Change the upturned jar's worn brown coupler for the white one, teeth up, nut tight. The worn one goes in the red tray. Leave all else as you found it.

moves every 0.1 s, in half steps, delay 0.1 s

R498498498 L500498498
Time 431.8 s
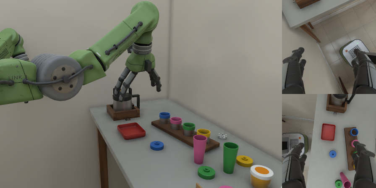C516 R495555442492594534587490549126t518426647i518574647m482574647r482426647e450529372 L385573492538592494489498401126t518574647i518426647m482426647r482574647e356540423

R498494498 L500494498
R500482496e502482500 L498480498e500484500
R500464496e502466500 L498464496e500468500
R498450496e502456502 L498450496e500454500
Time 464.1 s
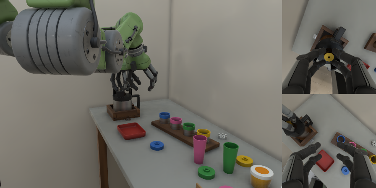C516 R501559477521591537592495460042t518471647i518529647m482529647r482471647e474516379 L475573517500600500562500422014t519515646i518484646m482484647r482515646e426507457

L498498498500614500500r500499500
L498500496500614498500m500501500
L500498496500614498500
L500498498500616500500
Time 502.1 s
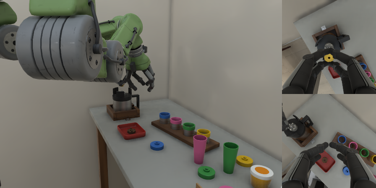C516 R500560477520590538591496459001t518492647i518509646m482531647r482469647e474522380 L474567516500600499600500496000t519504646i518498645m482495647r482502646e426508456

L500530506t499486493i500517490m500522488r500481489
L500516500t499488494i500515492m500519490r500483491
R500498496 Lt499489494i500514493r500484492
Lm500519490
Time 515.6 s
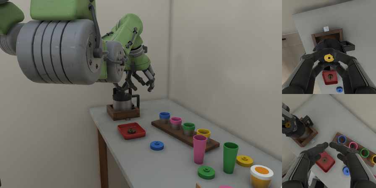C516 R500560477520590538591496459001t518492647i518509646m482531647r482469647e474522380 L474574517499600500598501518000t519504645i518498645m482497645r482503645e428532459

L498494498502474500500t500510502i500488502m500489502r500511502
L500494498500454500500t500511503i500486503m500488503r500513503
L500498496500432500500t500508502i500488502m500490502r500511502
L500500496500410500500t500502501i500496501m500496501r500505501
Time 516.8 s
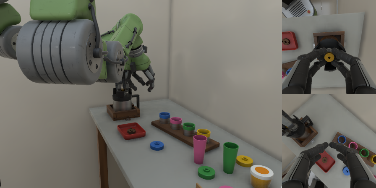C516 R500560477520590538591496459001t518492647i518509646m482531647r482469647e474522380 L474573517499600499452500588012t519514647i518486647m482485647r482514647e427524458

L500498498500384500500
L498498498500386500500
L498498498500386500500
L498498498500384500500
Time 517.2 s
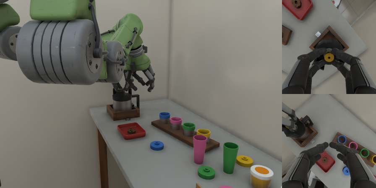C516 R500560477520590538591496459001t518492647i518509646m482531647r482469647e474522380 L474573517500600499402500521012t519514647i518486647m482485647r482514647e426520457

L500498496500384500500
L500498496500386500500
L500498498500386500500
L500498498500384500500
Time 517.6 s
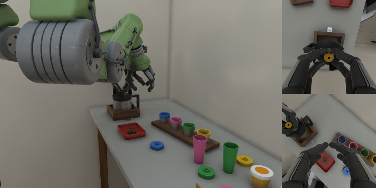C516 R500560477520590538591496459001t518492647i518509646m482531647r482469647e474522380 L474573517500600499420500440012t519514647i518486647m482485647r482514647e426516457

L500498498500384500500
L498498498502386500500
L498498498502386500500
L500498496500386500500
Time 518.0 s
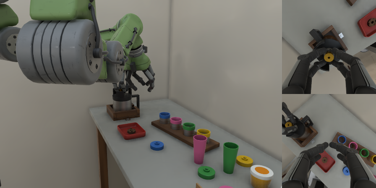C516 R500560477520590538591496459001t518492647i518509646m482531647r482469647e474522380 L474573517500600500492500400012t519514647i518486647m482485647r482514647e425512456

L500498496500386500500
L500498498500384500500
L500498498500384500500
L500496498500386500500
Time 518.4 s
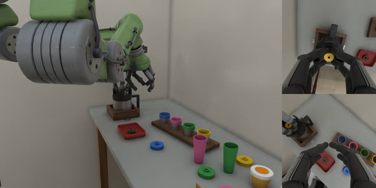C516 R500560477520590538591496459001t518492647i518509646m482531647r482469647e474522380 L474573517500600500570500429012t519514647i518486647m482485647r482514647e426507456

L500498496500394500500
L498498496500432500500
L498498498500474500500
hold
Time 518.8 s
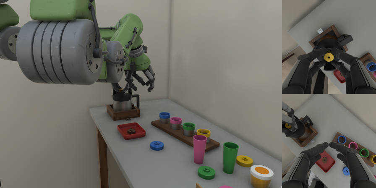C516 R500560477520590538591496459001t518492647i518509646m482531647r482469647e474522380 L474573517500600500598500483012t519514647i518486647m482485647r482514647e426504457

hold
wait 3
L500500498
hold
Le500546498
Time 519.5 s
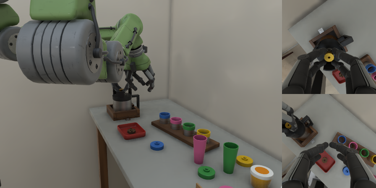C516 R500560477520590538591496459001t518492647i518509646m482531647r482469647e474522380 L474574517500600500599500483012t519514647i518486647m482485647r482514647e426504457

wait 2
Lt500494500i500505500m500506500r500494500
L500498496502502500500
L500498496502504500500t500494500i500505500m500507500r500494500
L500498496500508500500t500494499i500505500m500507499r500494499
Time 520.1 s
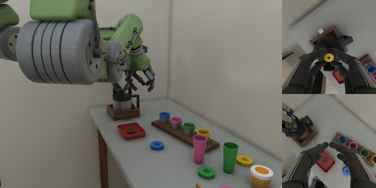C516 R500560477520590538591496459001t518492647i518509646m482531647r482469647e474522380 L475574517500600501598500481003t519509647i518490647m482490648r482509647e426505456

L498498498500516500500i500505500m500502499r500495499
L498498498500526500500t500496498i500505498m500507497r500494498
L500498496500546500500t500489495i500515493m500516493r500485493
L500498498500568500500t499487493i500519490m500520490r500481490
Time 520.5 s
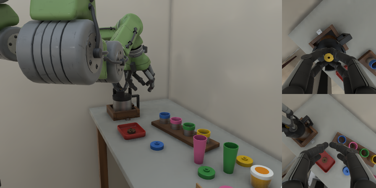C516 R500560477520590538591496459001t518492647i518509646m482531647r482469647e474522380 L474574517500600500592500461000t519505646i518493647m482494647r482506647e426506456

L500498498500590500500t499487493i500519490m500520490r500481490
L498496496500606500500t499486493i500521489m500521489r500479489
L500496496500612500500t500488494i500518490m500518490r500482490
L500498498500614500500t500489494i500518490m500519489r500481489
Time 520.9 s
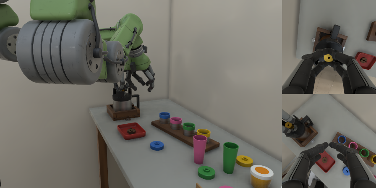C516 R500560477520590538591496459001t518492647i518509646m482531647r482469647e474522380 L474574517500600500542500409000t519502645i518495645m482497645r482503645e426508456

L500496498500614500500t499487493i500520488m500520488r500480488
L498496496500614500500i500522487m500521487r500478487
L500496496500614500500
L500498498500614500500
